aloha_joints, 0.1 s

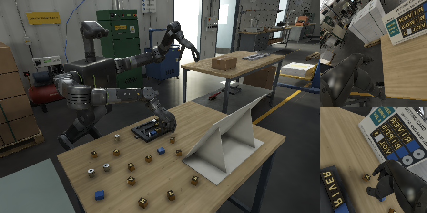R joints 101 30 -104 90 63 -58 62, 596 -90 75, -1 0 -100, 98 18 -1, 24, tips 15 20 124, 15 74 126, 6 43 74, -10 41 65, -22 40 59. L joints 104 52 -56 86 73 -100 27, 540 339 356, 0 0 -100, -100 1 0, 96, tips 15 12 123, 21 -106 124, 4 -106 125, -13 -107 122, -28 -104 102. Torso joints 245. Base. Camera 980 -852 612, -44 79 -42, 88 47 -4
[1.824, 0.913, -0.974, 1.499, 1.269, -1.746, 0.464, 1.00, 0.015, 0.012, 0.123, 0.021, -0.106, 0.124, 0.004, -0.106, 0.125, -0.013, -0.107, 0.122, -0.028, -0.104, 0.102, 1.756, 0.518, -1.812, 1.574, 1.096, -1.009, 1.074, 0.25, 0.015, 0.020, 0.124, 0.015, 0.074, 0.126, 0.006, 0.043, 0.074, -0.010, 0.041, 0.065, -0.022, 0.040, 0.059, 0.245, 0.000, 0.000, 0.000]

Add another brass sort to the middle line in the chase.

[1.825, 0.913, -0.974, 1.499, 1.269, -1.747, 0.464, 1.00, 0.015, 0.012, 0.123, 0.021, -0.106, 0.124, 0.004, -0.106, 0.125, -0.013, -0.107, 0.122, -0.028, -0.104, 0.102, 1.736, 0.545, -1.806, 1.354, 1.360, -0.818, 0.551, 0.25, 0.015, 0.020, 0.124, 0.015, 0.074, 0.126, 0.006, 0.043, 0.073, -0.010, 0.040, 0.066, -0.021, 0.040, 0.059, 0.245, 0.000, 0.000, 0.000]
